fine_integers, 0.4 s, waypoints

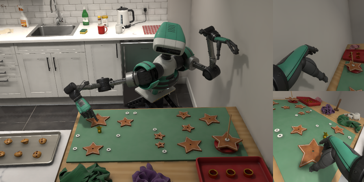R 47 -651 53, 13 41 -90, 95 -31 0, 66, tips 16 -9 124, 15 101 125, 6 44 74, -10 40 66, -22 39 60. L 546 4 391, 51 -38 -77, -84 -6 -53, 96, tips 15 12 123, 21 -106 124, 4 -106 125, -12 -107 122, -28 -104 102. Base. Camera 1372 -1542 1093, -63 61 -49, 70 71 -3
4703,-65114,5343,-22985,-16628,-5106,6619,1550,-880,12387,1538,10096,12529,610,4381,7439,-951,4027,6621,-2162,3876,5995,54616,383,39089,-19631,20681,-10164,9600,1517,1202,12308,2109,-10571,12422,403,-10625,12528,-1247,-10689,12155,-2807,-10443,10218,0,0,0

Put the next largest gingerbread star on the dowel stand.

4724,-65138,5309,-23032,-16617,-5094,6934,1548,-1150,12335,1538,10533,12382,611,4383,7449,-952,4029,6546,-2145,3885,5938,54605,374,39097,-19631,20682,-10162,9600,1511,1199,12309,2107,-10567,12423,400,-10621,12529,-1251,-10688,12155,-2811,-10440,10220,0,-4,-2
